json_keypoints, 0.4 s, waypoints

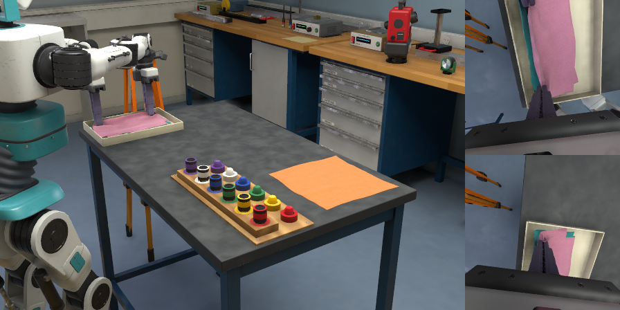R 607 -58 7, -5 -9 -99, -51 -86 10, 3. L 435 44 6, -5 -9 -99, -51 -86 11, 3. Base. Camera -955 -1218 628, 82 43 -39, 46 -89 -2
{"right": {"points": [613.0, -47.5, 126.6, 612.5, -48.1, 6.1, 601.0, -67.6, 8.3]}, "left": {"points": [441.4, 54.8, 125.1, 429.2, 34.3, 7.0, 440.7, 53.7, 4.6]}, "base": [0.0, 0.0, 0.000]}

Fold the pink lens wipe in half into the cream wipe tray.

{"right": {"points": [608.6, -56.1, 136.9, 609.6, -55.4, 16.3, 597.1, -76.4, 18.6]}, "left": {"points": [436.1, 44.8, 136.7, 424.1, 25.3, 18.3, 436.7, 46.1, 16.1]}}
